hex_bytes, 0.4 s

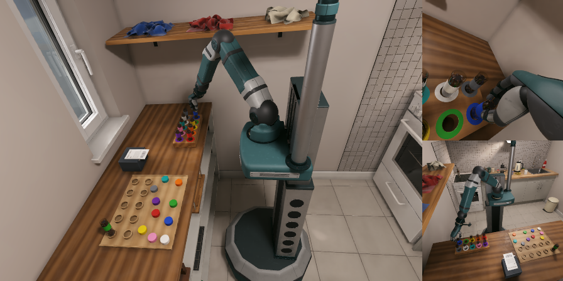R -183 767 1292, -1 100 1, -56 -1 83, 20, tips 15 29 124, 21 64 125, 4 64 125. Base. Camera 870, -6 62 78, 100 10 0

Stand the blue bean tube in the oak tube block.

8017F8801800800800C287EC71B83E80B8AA8337FB86381C800800800
